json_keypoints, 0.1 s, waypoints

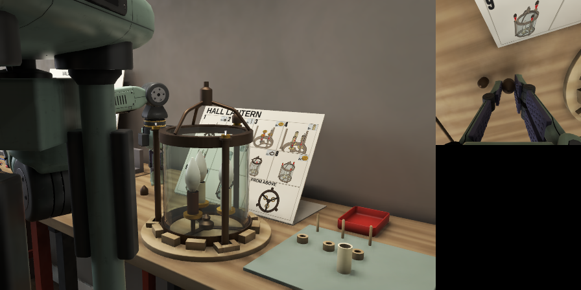R 727 -27 66, 0 0 -100, -76 -65 0, 23. Base. Camera -378 -348 367, 98 12 -18, 12 -99 0
{"arm": {"points": [727.7, -26.5, 185.9, 743.4, -12.6, 65.9, 710.9, -40.5, 66.0]}, "base": [0.0, 0.0, 0.000]}

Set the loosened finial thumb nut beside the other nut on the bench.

{"arm": {"points": [728.5, -27.3, 154.7, 744.6, -15.9, 34.7, 713.2, -39.1, 34.6]}, "base": [-0.2, -0.1, 0.000]}
